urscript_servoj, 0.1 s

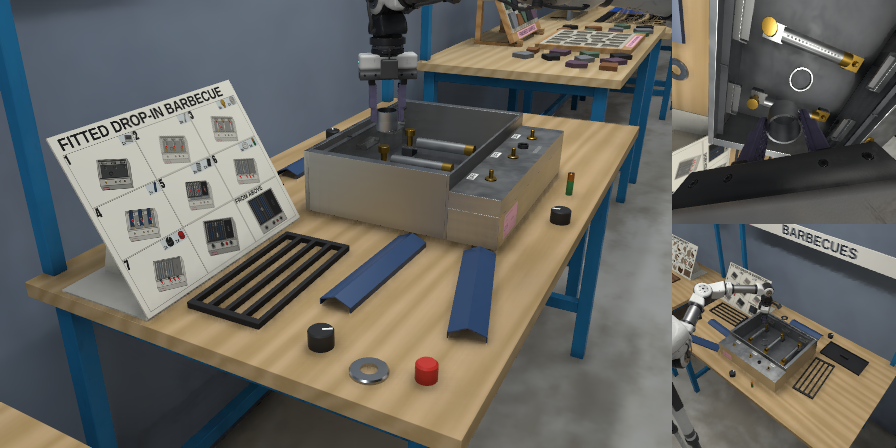R joints -36 105 109 71 72 82 28, 857 41 183, -4 7 -100, -86 -52 0, 43. Torso joints 670. Base. Camera 299 1219 543, 46 -79 -42, -87 -49 -2
servoj([-0.6228, 1.8275, 1.9007, 1.2384, 1.2526, 1.4263, 0.4865])
rq_move(156)
set_torso([0.670])
set_base([0.000, 0.000, 0.0000])

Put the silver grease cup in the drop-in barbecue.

servoj([-0.6451, 1.8541, 1.9187, 1.3397, 1.2102, 1.3938, 0.0631])
rq_move(179)
